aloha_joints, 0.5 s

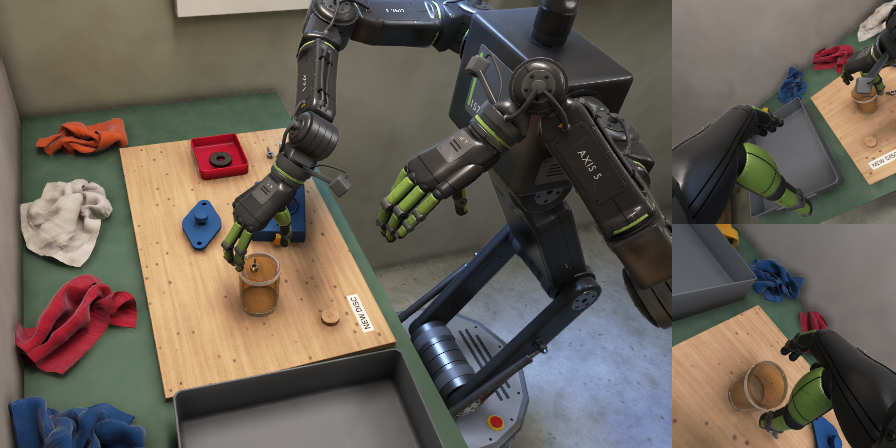R joints 98 2 -107 75 67 -57 67, 571 100 148, 1 0 -100, 95 31 1, 82, tips 15 -2 124, 24 95 125, 6 95 125, -10 40 66, -21 39 60. L joints 94 70 -50 121 85 -103 47, 401 303 371, 0 0 -100, -100 0 0, 96, tips 15 12 123, 21 -106 124, 4 -106 125, -13 -107 122, -28 -104 102. Torso joints 462. Base. Camera 778 849 926, -31 -67 -67, -94 34 9
[1.644, 1.215, -0.879, 2.114, 1.480, -1.796, 0.820, 1.00, 0.015, 0.012, 0.123, 0.021, -0.106, 0.124, 0.004, -0.106, 0.125, -0.013, -0.107, 0.122, -0.028, -0.104, 0.102, 1.708, 0.034, -1.861, 1.305, 1.161, -0.990, 1.168, 0.85, 0.015, -0.002, 0.124, 0.024, 0.095, 0.125, 0.006, 0.095, 0.125, -0.010, 0.040, 0.066, -0.021, 0.039, 0.060, 0.462, 0.000, 0.000, 0.000]

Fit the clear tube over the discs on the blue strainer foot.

[1.644, 1.216, -0.878, 2.113, 1.480, -1.795, 0.819, 1.00, 0.015, 0.012, 0.123, 0.021, -0.106, 0.124, 0.004, -0.106, 0.125, -0.013, -0.107, 0.122, -0.028, -0.104, 0.102, 1.686, 0.032, -1.866, 1.295, 1.141, -0.972, 1.174, 0.85, 0.015, -0.002, 0.124, 0.024, 0.095, 0.125, 0.006, 0.095, 0.125, -0.010, 0.040, 0.066, -0.022, 0.039, 0.059, 0.462, 0.000, 0.000, 0.000]
